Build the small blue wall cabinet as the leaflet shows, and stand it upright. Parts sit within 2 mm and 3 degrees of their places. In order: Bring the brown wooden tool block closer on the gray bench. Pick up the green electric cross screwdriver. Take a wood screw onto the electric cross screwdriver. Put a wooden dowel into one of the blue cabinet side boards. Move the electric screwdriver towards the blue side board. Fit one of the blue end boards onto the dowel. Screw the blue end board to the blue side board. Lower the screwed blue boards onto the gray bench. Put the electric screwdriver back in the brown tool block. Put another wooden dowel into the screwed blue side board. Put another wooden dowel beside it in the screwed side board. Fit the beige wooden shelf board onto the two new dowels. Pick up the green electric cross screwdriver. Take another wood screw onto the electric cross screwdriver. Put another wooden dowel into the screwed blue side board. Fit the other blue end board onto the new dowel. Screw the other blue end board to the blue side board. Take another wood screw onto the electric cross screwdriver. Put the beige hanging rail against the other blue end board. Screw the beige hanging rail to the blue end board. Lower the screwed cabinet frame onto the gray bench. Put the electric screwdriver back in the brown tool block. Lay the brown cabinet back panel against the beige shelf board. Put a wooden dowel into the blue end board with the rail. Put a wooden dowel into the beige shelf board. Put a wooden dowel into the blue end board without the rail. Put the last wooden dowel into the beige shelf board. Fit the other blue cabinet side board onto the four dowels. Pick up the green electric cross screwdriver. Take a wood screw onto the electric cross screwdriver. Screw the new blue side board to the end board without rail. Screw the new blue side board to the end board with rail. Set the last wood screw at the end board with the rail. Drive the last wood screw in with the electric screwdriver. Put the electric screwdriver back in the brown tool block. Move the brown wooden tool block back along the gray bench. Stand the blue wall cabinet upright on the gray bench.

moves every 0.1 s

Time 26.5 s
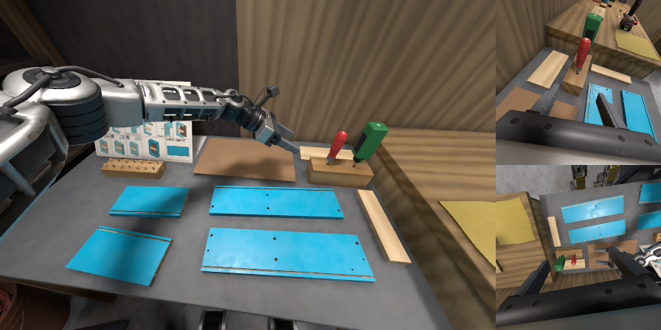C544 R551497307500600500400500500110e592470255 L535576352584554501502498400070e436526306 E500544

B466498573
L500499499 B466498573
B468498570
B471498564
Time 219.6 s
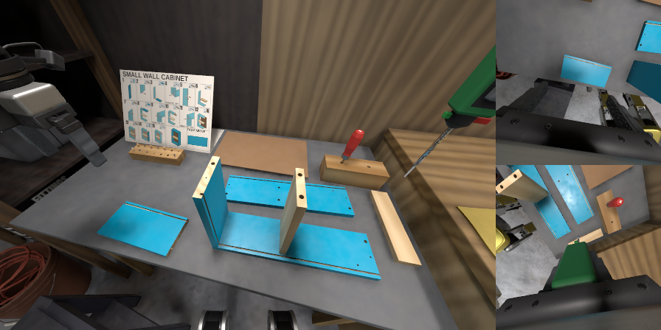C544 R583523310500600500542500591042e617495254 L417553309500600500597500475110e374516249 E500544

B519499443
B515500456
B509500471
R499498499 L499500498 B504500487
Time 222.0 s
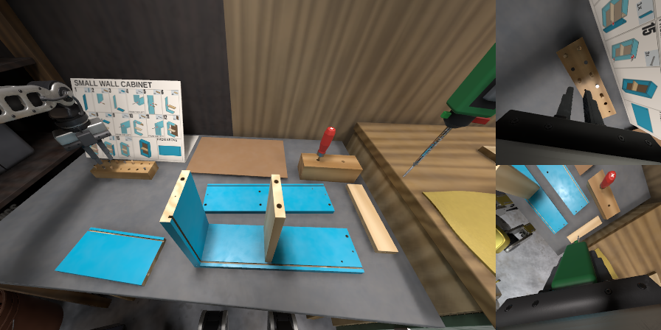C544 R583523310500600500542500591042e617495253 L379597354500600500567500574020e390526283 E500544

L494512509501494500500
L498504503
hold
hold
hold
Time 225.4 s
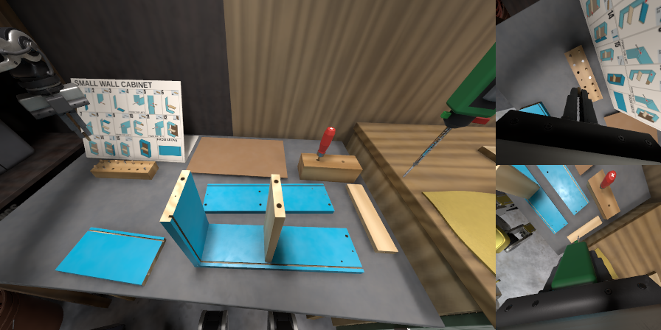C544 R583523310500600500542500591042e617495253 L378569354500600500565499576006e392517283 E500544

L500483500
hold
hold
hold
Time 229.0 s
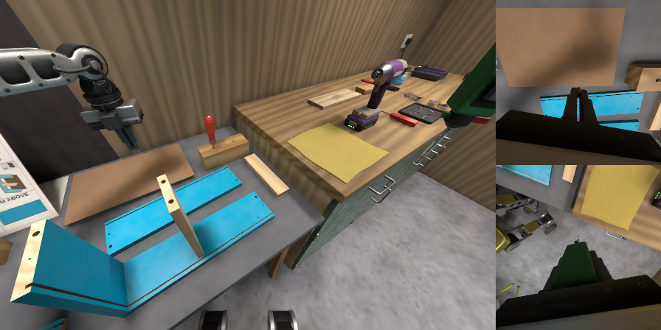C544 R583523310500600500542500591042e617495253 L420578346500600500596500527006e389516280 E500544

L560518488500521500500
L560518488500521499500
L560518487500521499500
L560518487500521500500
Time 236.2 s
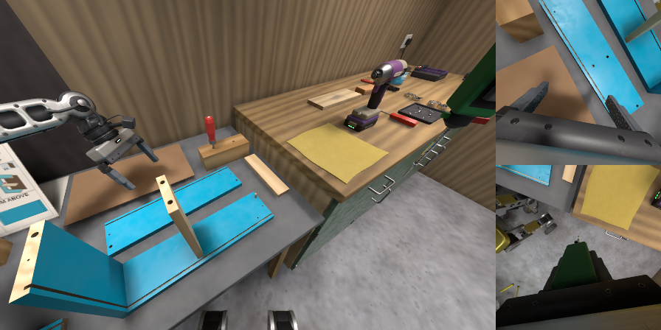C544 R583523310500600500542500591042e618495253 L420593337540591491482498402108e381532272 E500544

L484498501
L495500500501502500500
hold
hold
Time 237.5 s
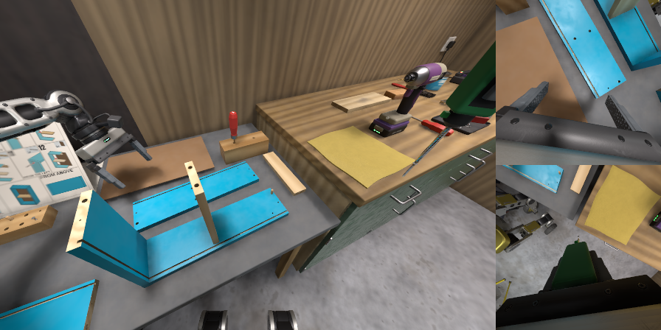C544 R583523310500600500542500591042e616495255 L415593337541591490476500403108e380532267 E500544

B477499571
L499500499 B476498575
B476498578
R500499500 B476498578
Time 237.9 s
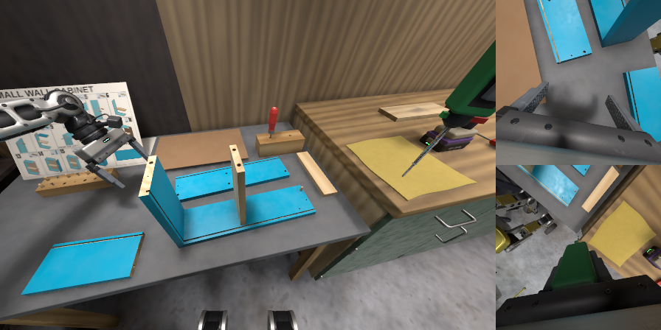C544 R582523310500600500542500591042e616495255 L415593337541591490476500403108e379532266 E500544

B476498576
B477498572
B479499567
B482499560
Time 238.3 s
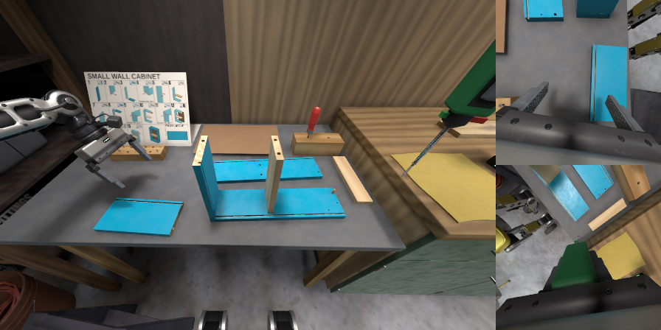C544 R582523310500600500542500591042e616495255 L415593337541591491476501403108e380532267 E500544

B485499550
B488500539
R501500499 L501500501 B491500528
R501499499 B495500516
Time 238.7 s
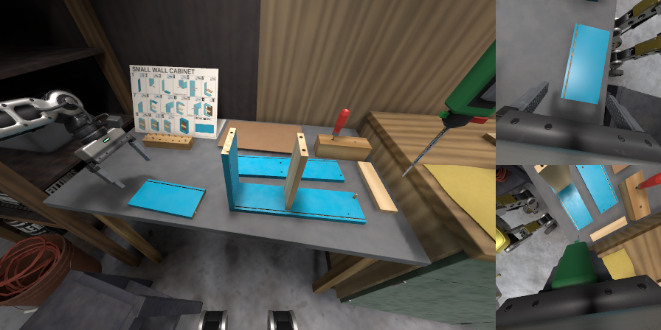C544 R582523310500600500542500591042e617495254 L415593337541591491476501403108e380532270 E500544

L502500501
hold
hold
hold
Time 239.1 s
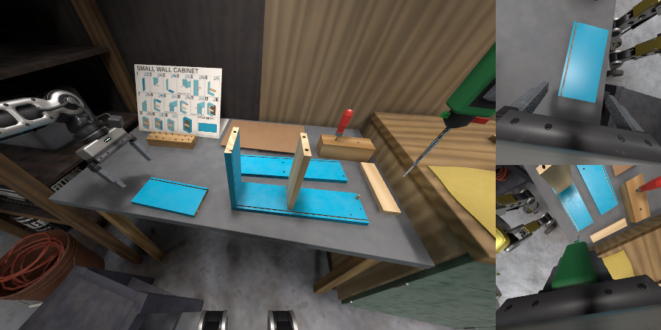C544 R583523310500600500542500591042e617495253 L416593337541591490476500403108e381532271 E500544

hold
L498529497500499500500
L496553494
L496543495500499500500
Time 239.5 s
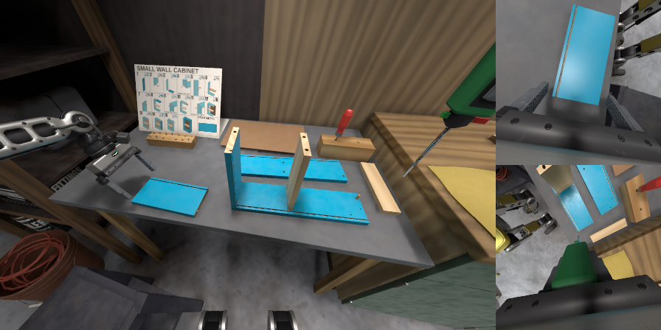C544 R583523310500600500542500591042e617495253 L415607335541591490477500403108e381536272 E500544

L499515498
hold
hold
hold
hold
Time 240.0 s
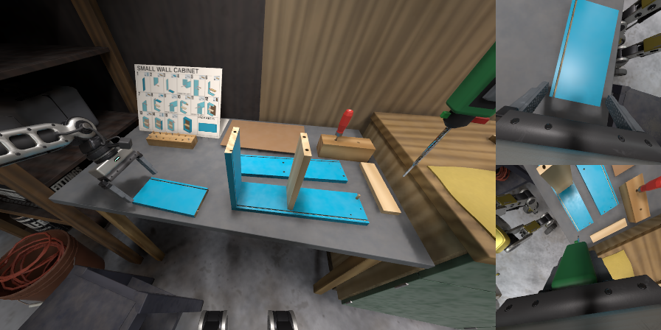C544 R583523310500600500542500591042e617495253 L415608335541591491478501402108e381537271 E500544

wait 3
L500500501
hold
L500500501
hold
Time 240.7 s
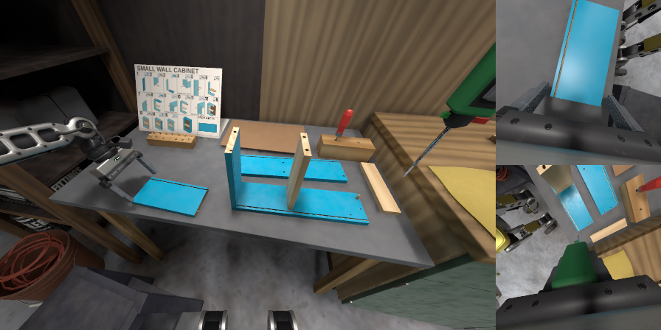C544 R583523310500600500542500591042e617495253 L415608336541591491478501403108e381537272 E500544

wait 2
L500501500
L500502500
L500504500
L500505500499500500500
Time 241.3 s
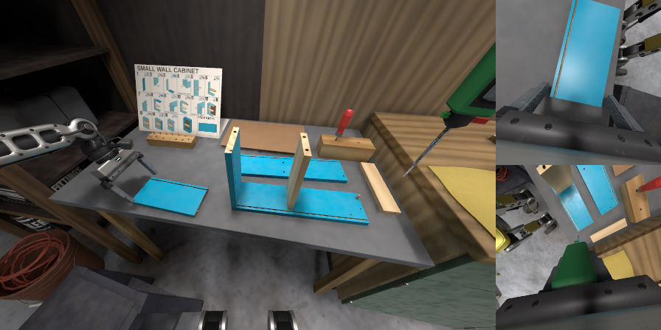C544 R583523310500600500542500591042e617495253 L415609336541591491478501403108e382538272 E500544

L500505499
L501505499
L501505499
L501505500
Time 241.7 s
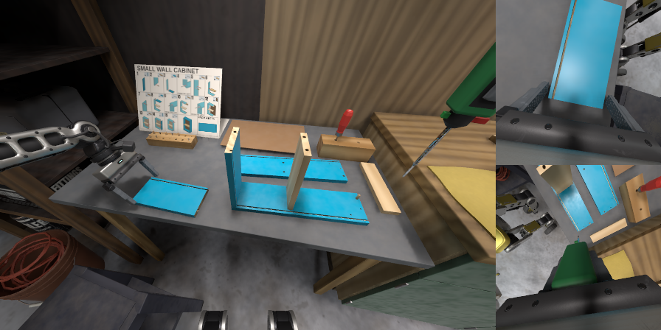C544 R583523310500600500542500591042e617495253 L415611335541591490478500403108e382539273 E500544

L500506500
L500506500
L501505500
L501504500
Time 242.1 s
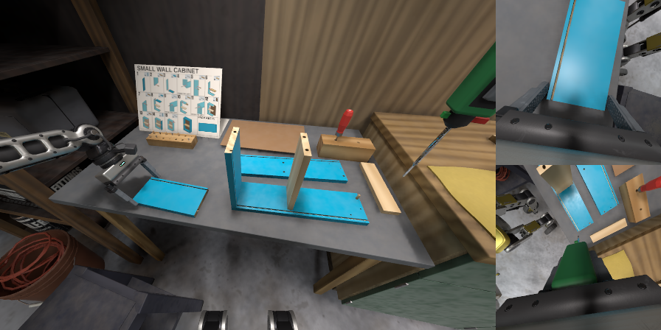C544 R583523310500600500542500591042e617495253 L415613335541590490478500403108e383540273 E500544

L500504500
L500503500
hold
hold
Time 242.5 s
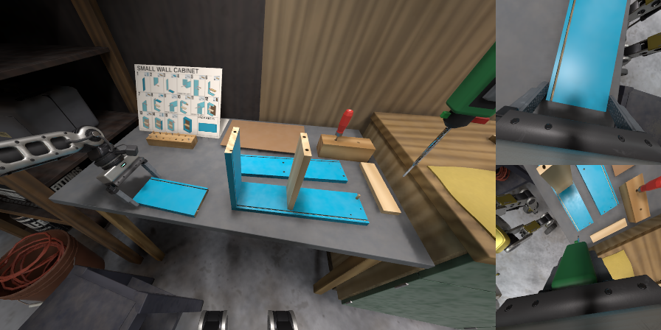C544 R583523310500600500542500591042e617495253 L415614335541591490478500403108e383540273 E500544

L500500500500500500460
L500500500500500500460
L500500500500500500490
L500500500500500500490
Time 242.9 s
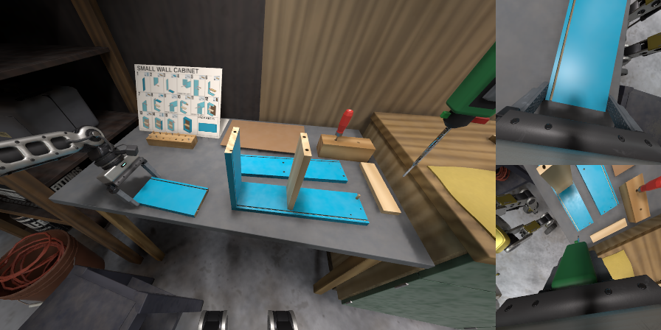C544 R583523310500600500542500591042e617495253 L415614335541591490478500403105e383540273 E500544

L500500500500500500490
hold
hold
R509497500 L501491499501500505500
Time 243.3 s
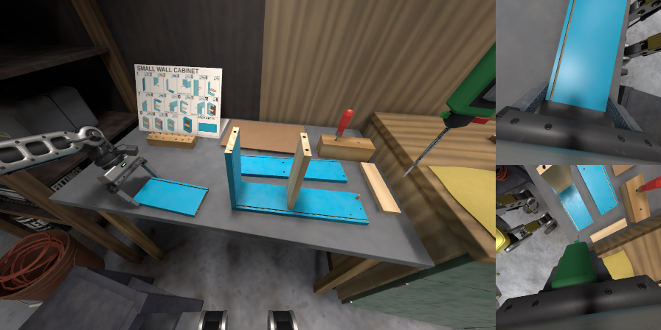C544 R583523310500600500542500591042e617495253 L415614335541591490478500403105e383540273 E500544

R520495500 L502481499503500511500
R533493499 L506469498504500518500
R543492499e506506490 L509461498505500522500
R548491499e503499486 L513458497506500524500e503474505
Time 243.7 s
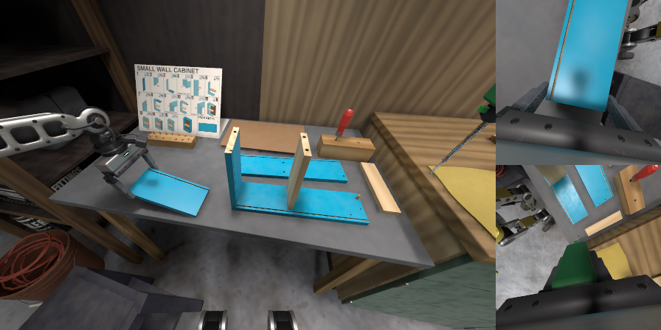C544 R595521310499600500542500591042e620498250 L418603335517598496478500403105e381532272 E500544

R546491499e500493486 L516459496505500524500e508475511
R537492499e498492490 L520461495505500523500e514477518
R526494500e498494494 L523464495505500523500e520478523
R513496500e498496497 L527467493505500524500e527478528
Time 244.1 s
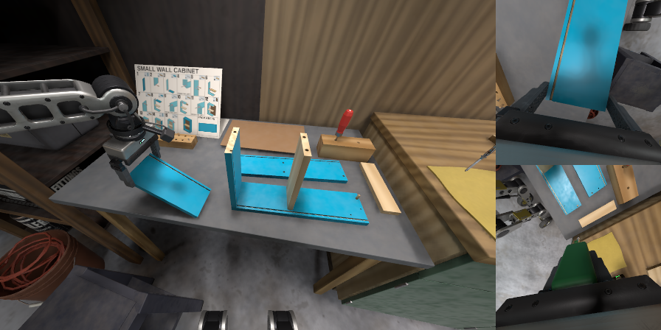C544 R611518310499600500542500591042e620496246 L425586333480598505478500403105e387522279 E500544

R504498500 L529468492505500524500e535477531
L530472489505500522500e539476529
L528476484504500518500e539470522
L521480470501500511500e526466507
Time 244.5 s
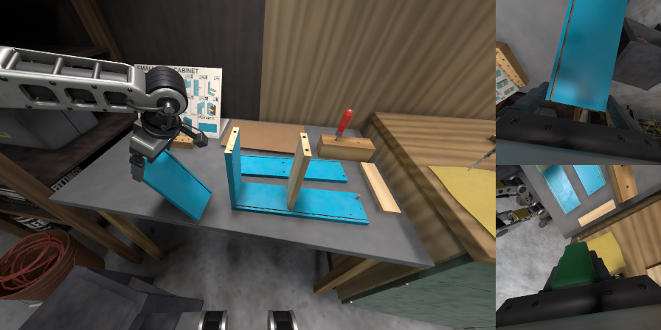C544 R613518310500600500542500591042e619495246 L439573327447584512477500403105e402511290 E500544

L514483456499500503500e509471494
L516485449498499498500e504473490
L521486449497498496500e507475492
L529487453496495496500
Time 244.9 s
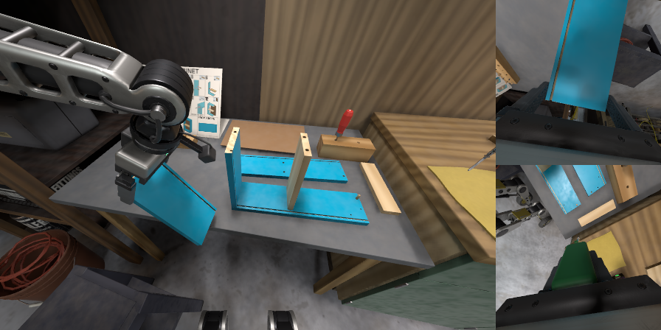C544 R612518310500600500542500591042e619495246 L447567306448585510479498402105e407499288 E500544

L534488458496491496500
L533489465496483497500
L531491471496476498500
L531492476495472499500e526493507
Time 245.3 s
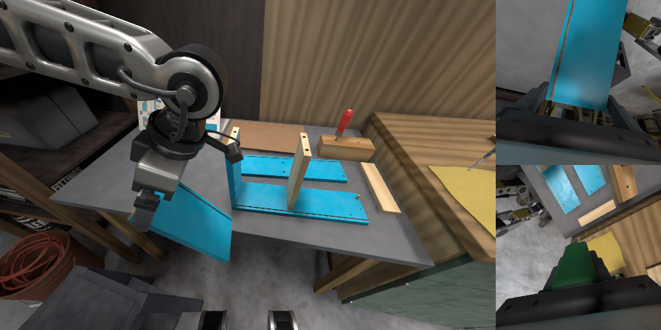C544 R612518310500600500542500591042e619495246 L461562292450586492506494400105e417494291 E500544

L532492479495472499500
L533492480496472499500
L534493481496472500500
L535493483496472500500
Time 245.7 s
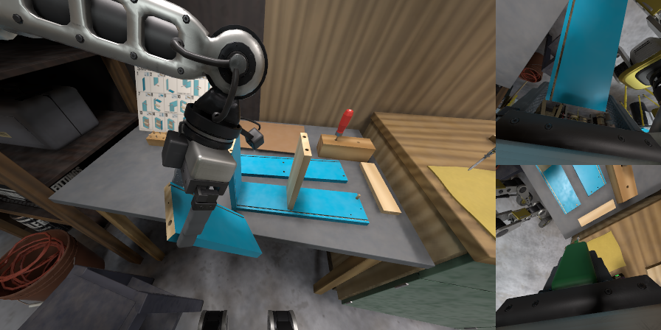C544 R612517310500600500542500591042e619495246 L475559284458585467546488412105e427492293 E500544

L537493485496472500500
L538493486496472500500
L539493487496472501500
L540493489496472501500
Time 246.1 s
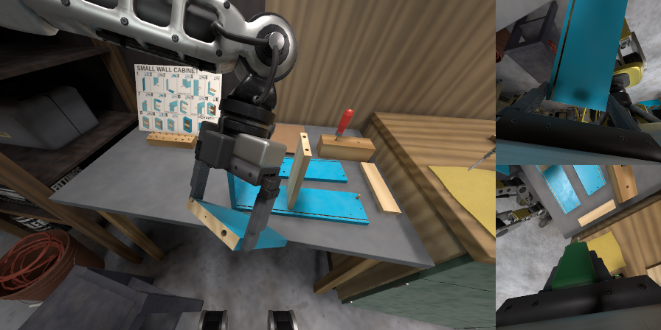C544 R612518310500600500542500591042e619495246 L491556278475582448578485439105e435492295 E500544

L540494491496472501500
L540494493496472501500
L541494494496473502500
L542494495495473502500
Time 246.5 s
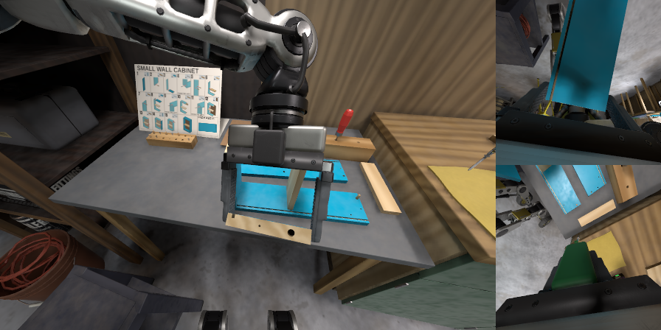C544 R612518310500600500542500591042e619495246 L507554275493578438594485471105e442492296 E500544

L542494497494473502500
L541495499492473502500
L540495500491473502500
L540495502491474501500
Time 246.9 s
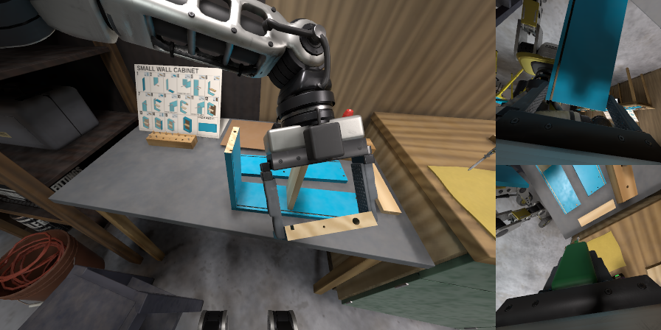C544 R612518310500600500542500591042e619495246 L527552274520570431598489517105e447494297 E500544

L540495504492474501500
L540496506492473500500
L540497508493473500500
L538497510493473500500
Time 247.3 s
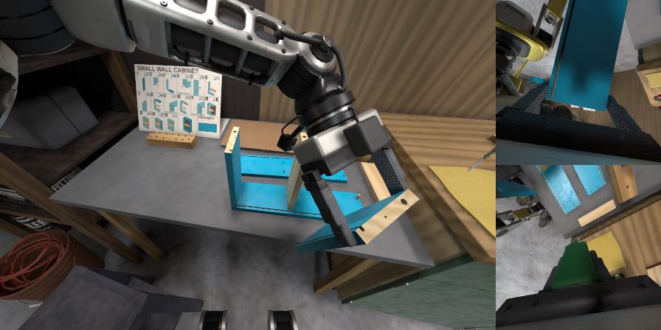C544 R612518310500600500542500591042e619495246 L544550277546562436584494554105e451496297 E500544

L537498512494473499500
L536499514494473498500
L535499515495473498500
L533499518495472498500
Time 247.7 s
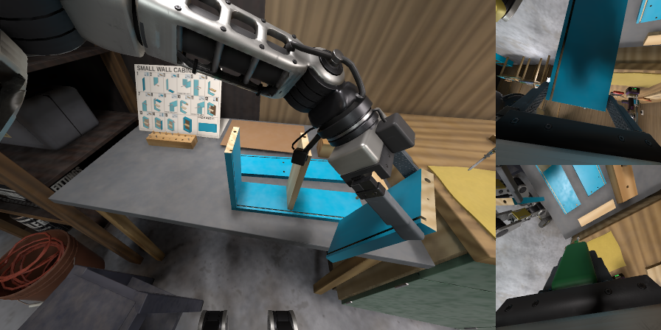C544 R612518310500600500542500591042e619495246 L560550283569556454556499583105e454496297 E500544

L532499519496472498500
L530500522497473497500
L530502526498475497500
L531504533499481496500
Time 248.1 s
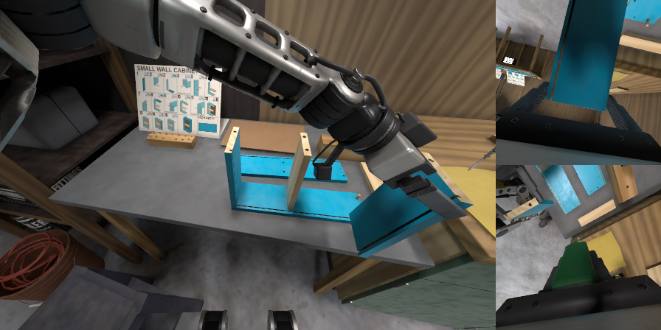C544 R612518310500600500542500591042e619495246 L573551294584551481520503598105e460494295 E500544

L533505539500488494500
L529508546501494493500
L523510549501498494500
L514510543502500496500
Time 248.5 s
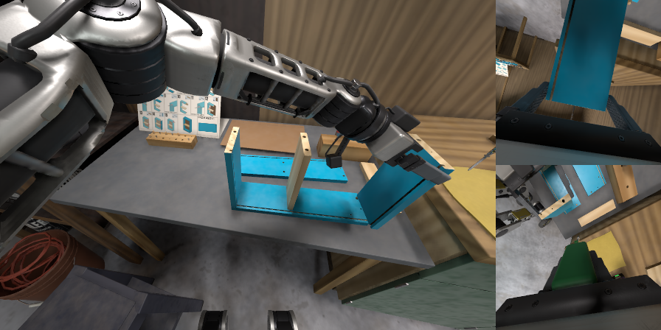C544 R612518310500600500542500591042e619495246 L585555313589544488513502599105e469507298 E500544

L508507531502500498500
L503504516
L500501505
hold
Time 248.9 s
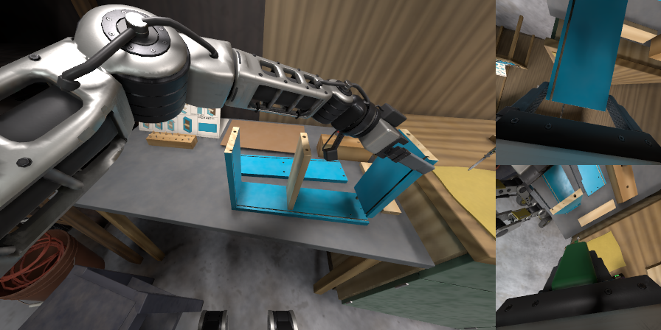C544 R612518310500600500542500591042e619495246 L586556319590543489513500599105e472513299 E500544

hold
hold
L500499500500500499500
hold
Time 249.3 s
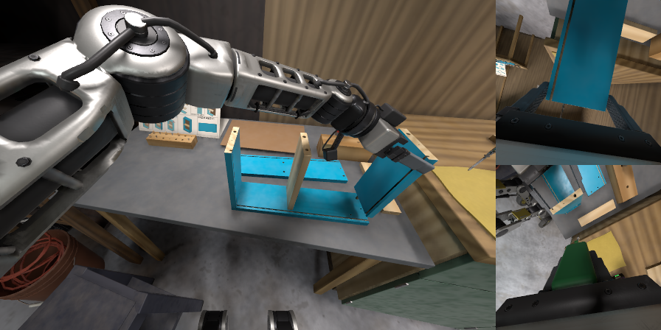C544 R612518310500600500542500591042e619495246 L586556319590542489513500599105e472513299 E500544

hold
L499501499500500499500
L499502499499501498500
hold
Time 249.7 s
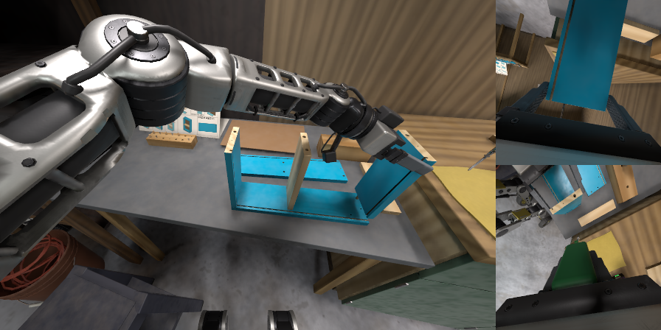C544 R612518310500600500542500591042e619495246 L586557319590541488513500599105e471515300 E500544

L500500500
L500501499
L500502499
L500504500
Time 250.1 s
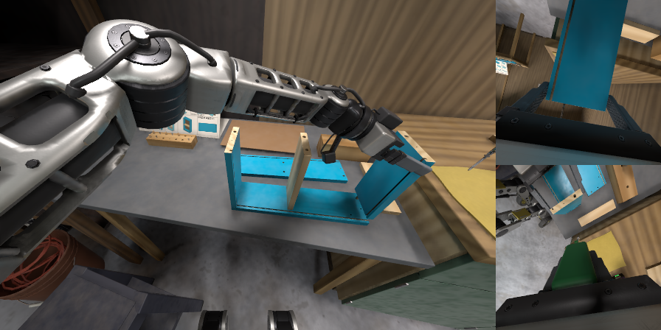C544 R612518310500600500542500591042e619495246 L586558319590541488513500599105e471516300 E500544

L500505500
L500504500
L499503500
hold
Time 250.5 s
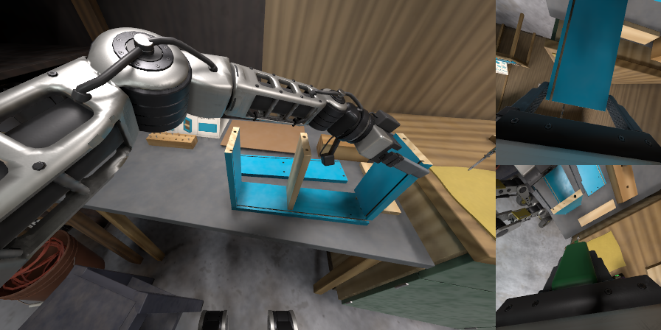C544 R612518310500600500542500591042e619495246 L586559319591540488514500599105e472517300 E500544

L500502500
hold
hold
hold
L500506500
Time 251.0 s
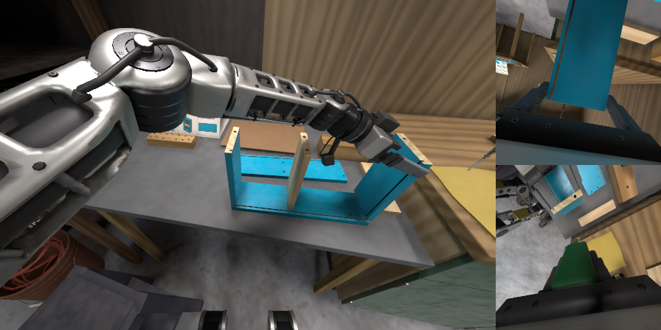C544 R612518310500600500542500591042e619495246 L586559319591540488514500599105e472517300 E500544

L500510500
R500499500 L500515500
L500519500
L501522500
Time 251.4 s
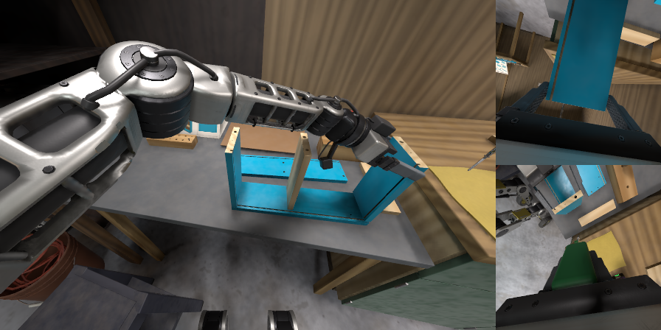C544 R613517310500600500542500591042e620495246 L586562319591539488513500599105e472520301 E500544

L500524500
L500525500
L500525500
L500524500
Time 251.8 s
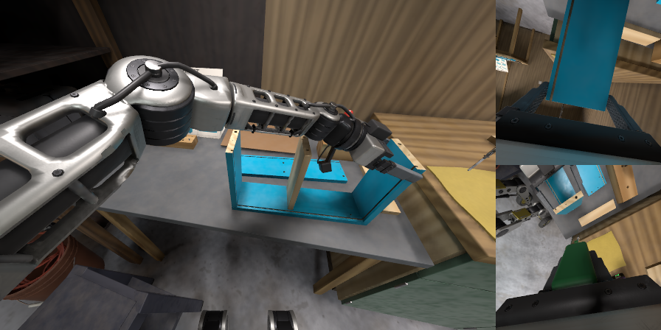C544 R613517310500600500542500591042e620495247 L587563320592536488513500599105e471523302 E500544

hold
hold
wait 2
L500518500
L499511499
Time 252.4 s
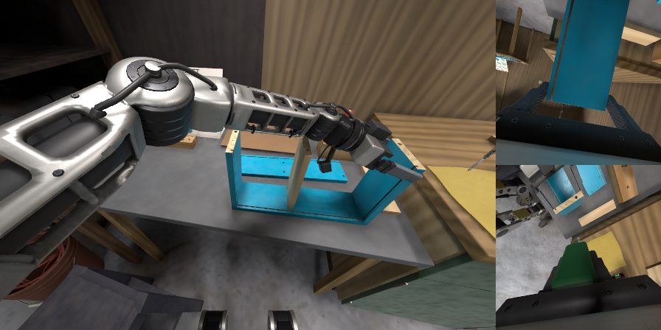C544 R613517310500600500542500591042e620495247 L587563320593536488513500599105e471523302 E500544

L495498500500500503500
L489483500500500500500
L482467501499500495500
L476457502499500489500
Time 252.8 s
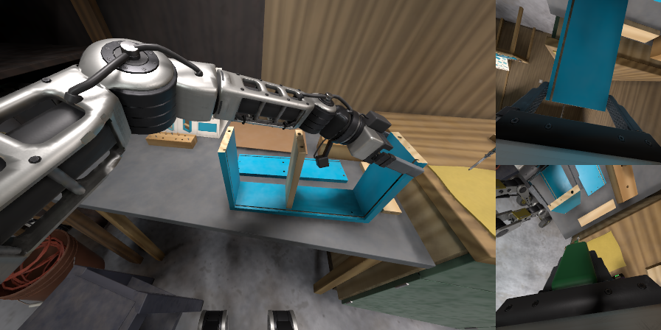C544 R612517310500600500542500591042e619495246 L583559319593536488513500599105e464519303 E500544

L472459503499500488500
L471460504498500488500
L469462504499500488500
L467463503499500488500
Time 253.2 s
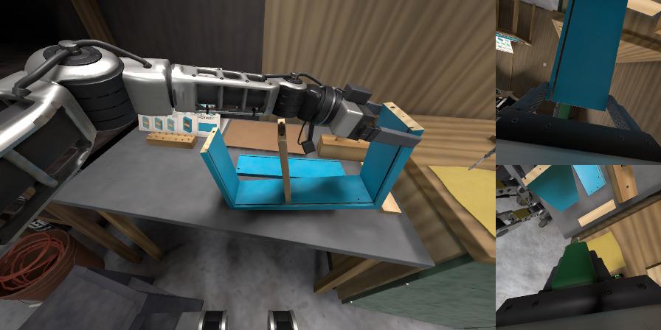C544 R612517310500600500542500591042e619495246 L570540321598516487513500599105e447521306 E500544

L465466503499501488500
L464467504499501488500
L463469504499500488500
L462471504499500488500
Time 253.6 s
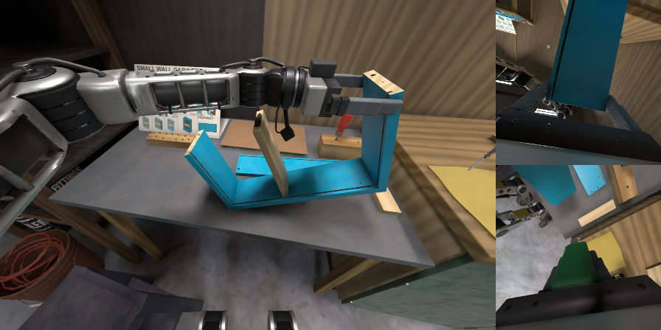C544 R612517310500600500542500591042e619495246 L554526323599497487513500599105e432526305 E500544

L460473504499501488500
L459475504499500488500
L458477504499500488500
L457479505499500488500
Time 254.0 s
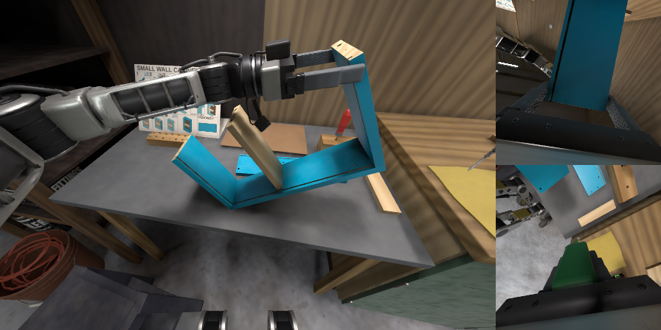C544 R612517310500600500542500591042e619495246 L537515325597479487513500599105e418534302 E500544

L456481505499500488500
R498499500500500501500 L456483505499500488500
R490499501501499506500 L455485505499500488500
R480500504502497513500e505511505 L454487505499500488500e477512485
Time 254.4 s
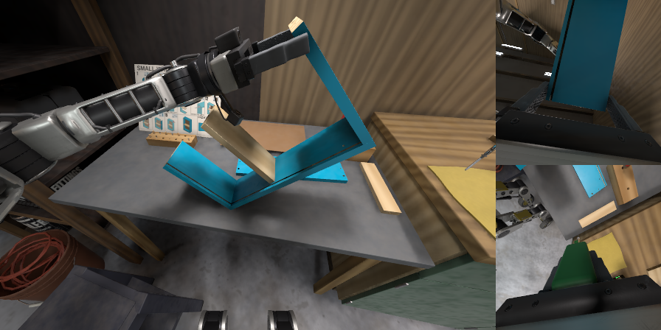C544 R611518310496600500541501591042e619495246 L518508327591461488513500599105e407542296 E500544

R469501506504496522500e509521507 L454489505499501488500
R462501507505495530500e512529507 L454491506499501489500
R457499507507494534500e512531505 L454494506499500489500
R455498508508494534500 L453496505499500489500
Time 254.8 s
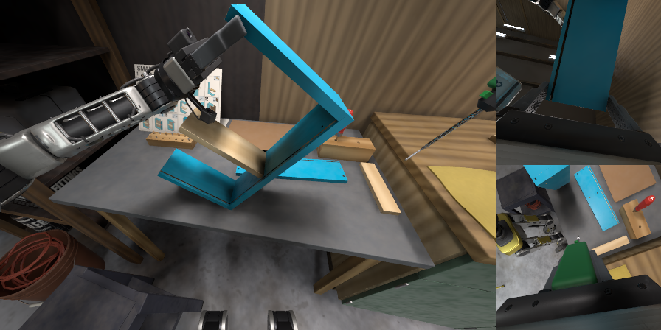C544 R595518313458590505532509594042e624506249 L498505330583445488514499599105e399548289 E500544

R452497508509494534500 L452498505499500488500
R450496509509495535500 L452500506498500489500
R450496509509495535500 L453503506498500489500
R453496509510496533500 L454505506499500489500
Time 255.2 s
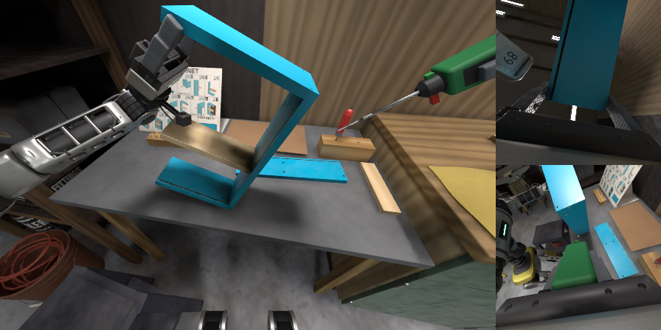C544 R575517317419558510519510598042e627517247 L477505332571431490513499599105e393553282 E500544

R460497507509498527500 L454507506499501489500
R470497505506499521500 L455509505499501489500
R480498503504499514500e502514502 L459510505498500490500
R487498502503499509500e502516503 L464511504498500491500
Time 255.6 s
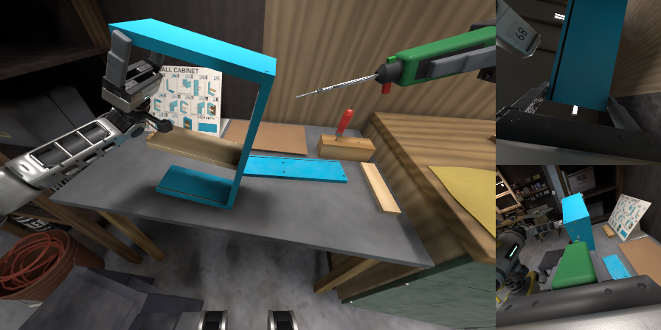C544 R561517320405529512514506599042e628523246 L458508335558419492513499599105e391557277 E500544

R490499502502500507500e501515504 L466512504499501491500
R491498501503500507500e500515504 L466513504499501491500e499506494
R491498501503500507500e500515504 L467514504499501492500e499505495
R490499501503500507500e500517504 L474512503499501494500e500504496
